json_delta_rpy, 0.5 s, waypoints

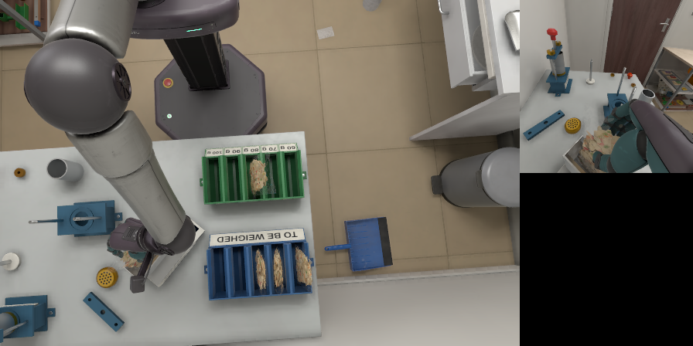R 609 -117 197, 42 -19 -89, -41 -91 1, 30, tips 15 23 125, 21 69 125, 4 69 126, -13 69 122, -28 72 109. Base. Camera 522 196 1037, -10 1 -99, 6 100 0

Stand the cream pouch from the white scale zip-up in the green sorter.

{"arm": {"position": {"x": 9.3, "y": 6.6, "z": -4.8}, "grip": 0.29, "thumb": {"thumb_x": 0.0, "thumb_y": 1.0, "thumb_z": 0.0}, "index": {"index_x": 0.0, "index_y": -1.1, "index_z": 0.0}, "middle": {"middle_x": 0.0, "middle_y": 0.1, "middle_z": 0.0}, "ring": {"ring_x": 0.0, "ring_y": 0.4, "ring_z": 0.0}, "little": {"little_x": -0.1, "little_y": -0.6, "little_z": 0.0}}, "base": {"forward": 0.0, "left": 0.2, "turn_left": 0.0}}
